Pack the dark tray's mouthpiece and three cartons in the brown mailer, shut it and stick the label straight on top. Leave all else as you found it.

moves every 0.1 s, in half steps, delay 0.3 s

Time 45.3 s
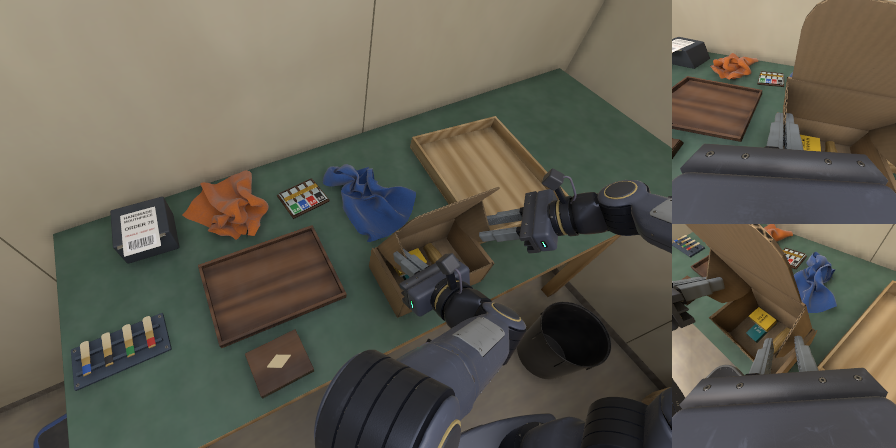C555 R574658358431567527536500593030e627577277 L530659342455541580586497550002e511584260

R510518490500484500515 L506522488524500514500
R530502510500482496500 L502516492514500510500
R550478530498476492532 Le522512510
R552442544498466486500
R534412548500456482540 L498502496500498500500
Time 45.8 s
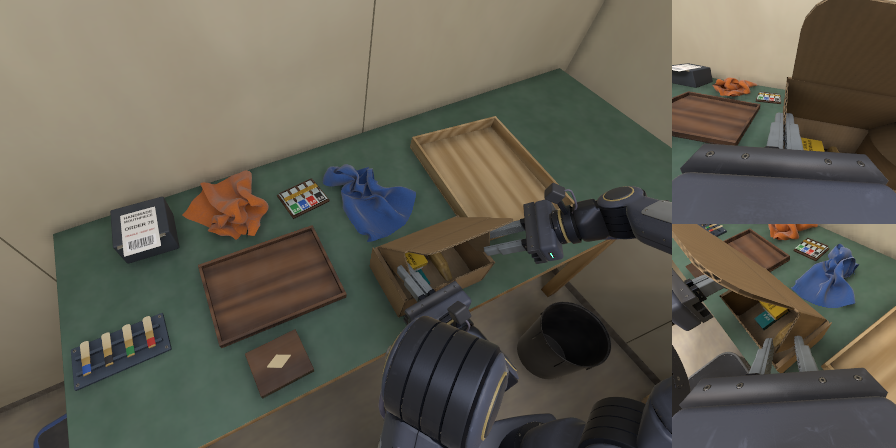C555 R577665353427567515520500598030e622577283 L533665338452508587587494549002e525592270

R504390544502450476537
R476384532504448472500
R442398506506450472500
R420418484506454476500
R406454464506468484500
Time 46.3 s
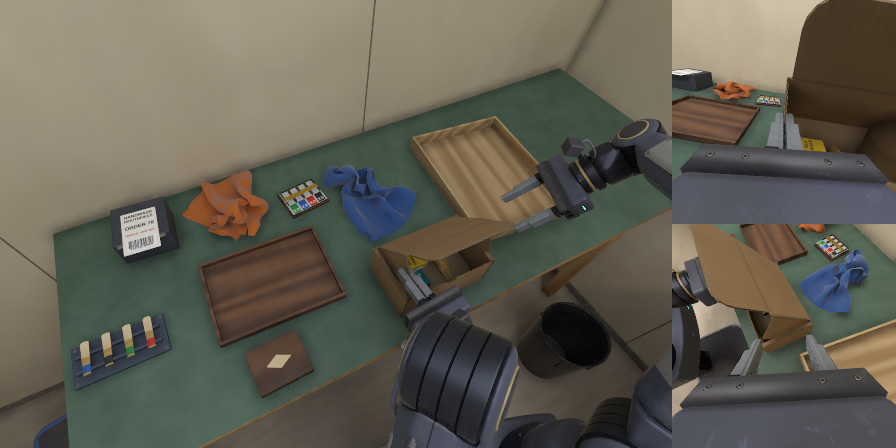C555 R586650364435576492487499599070e614580295 L533666338451505587587495549002e528594271

R408486454504484492500
R432512454502494498500
R462526460
R488530468e504492480
R502530472
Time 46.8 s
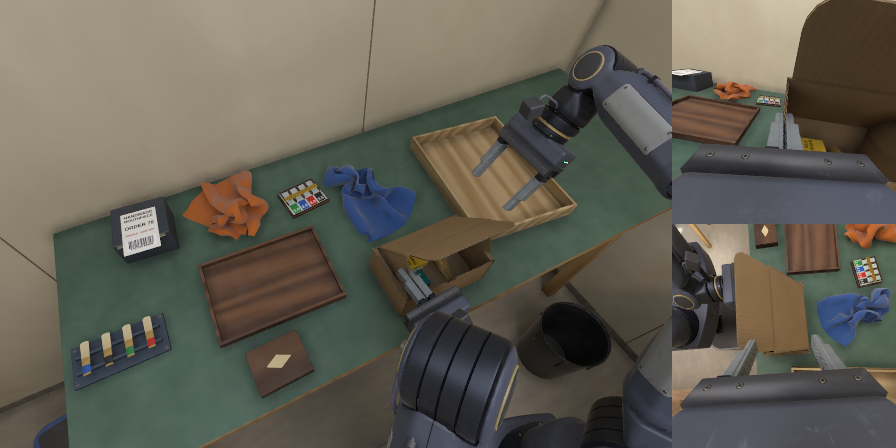C555 R568634360455587478456500590078e605580295 L533666338451505587587495549002e528594271

R508532476
R510538478
R510542480
R508544480
R508546482
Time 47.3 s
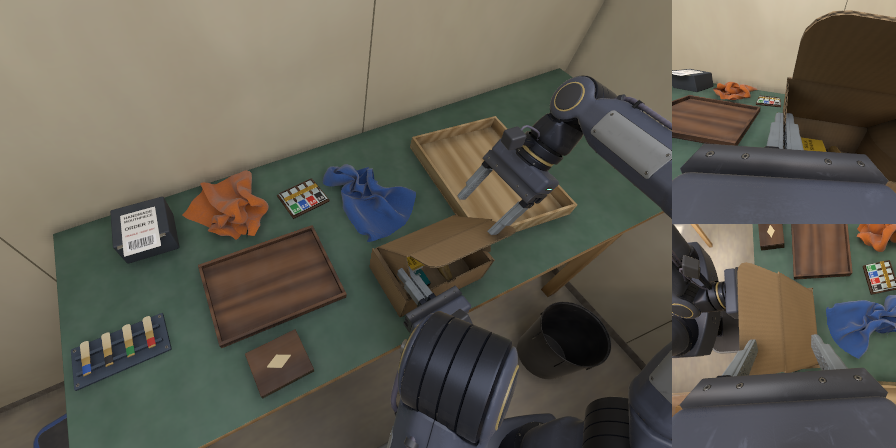C555 R564641352455586478456500590078e607577290 L533666338451504587587495549002e528594272

R506542486
R504536494
R500530500
R498526504
R496520506 L498498500498498500512
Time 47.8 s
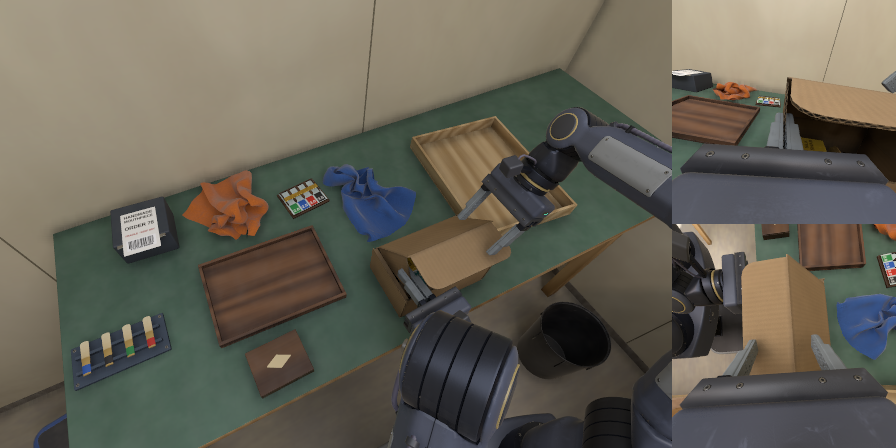C555 R566651348455586478456500590077e609577288 L533666338452504587587495549002e528594272

R496512504
hold
L500498496498500498500
hold
hold
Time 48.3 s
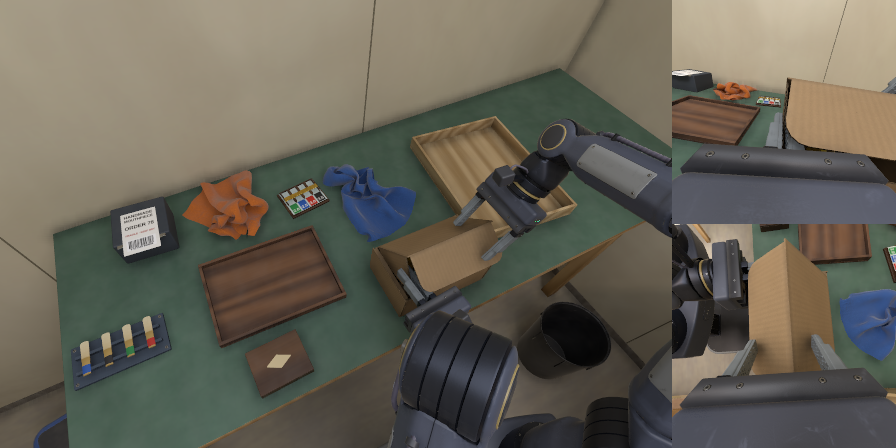C555 R566657350455586478456500590078e607578291 L533666338451504587587495549012e528594272

L500500498
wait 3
L506498482
L514496466
L516492446
L502490436500500500503
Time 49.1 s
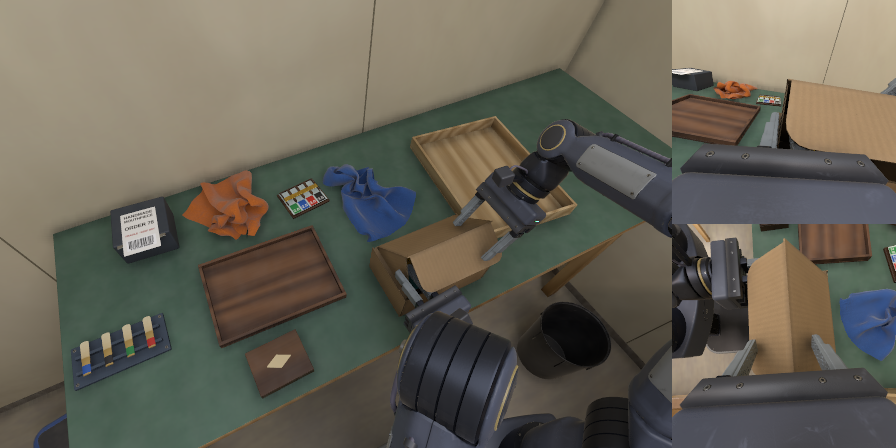C555 R566657349455586478456500590078e607578291 L533666338451505587587495549014e528594272

L462482444496502498500
L420476466490506496519
L400468508478516492500
L408466546468526488534
L434470576464538490500
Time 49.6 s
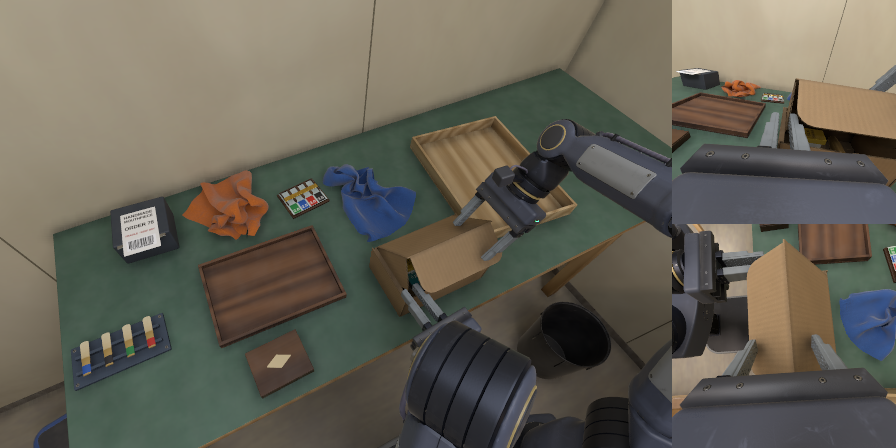C555 R566657349455586478456500590078e607578291 L533664326452507587587495548014e527590267

L462482592466548494519
R500500498 L486494602468556498500
L500502604470558500513
L510508598472558502500
L518512592476558504505
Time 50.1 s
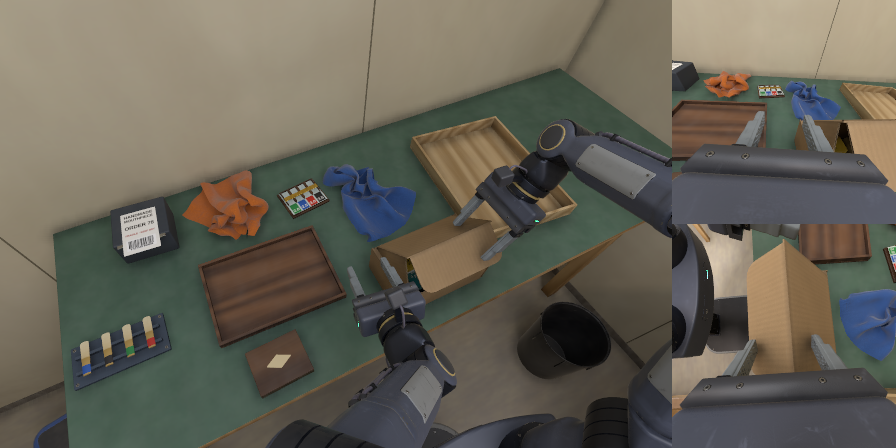C555 R566657350455586478456500590078e607578291 L514657338476532592597498526061e496579245

L528516584480560506500
L534518578482560506500
L542520568484560506500
L548520560488562506500
L554522552492562506500
